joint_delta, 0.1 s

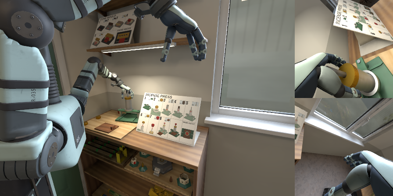R joints 169 11 35 62 74 -56 -52, 473 -208 511, 0 0 -100, 100 0 0, 81, tips 13 -10 103, 18 89 104, 3 90 105, -11 90 102. L joints 156 34 -69 81 -64 -34 -35, 377 573 213, 0 -2 -100, -97 24 0, 67, tips 12 -1 105, 20 -80 105, 5 -80 106, -9 -35 50. Torso joints 664. Base. Camera 297 -560 507, 21 94 -26, 97 -23 -5

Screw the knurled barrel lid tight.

R499497498496500497499500 L477370478662629658632501t500501500i499500500m500500500r500501504 B500500500
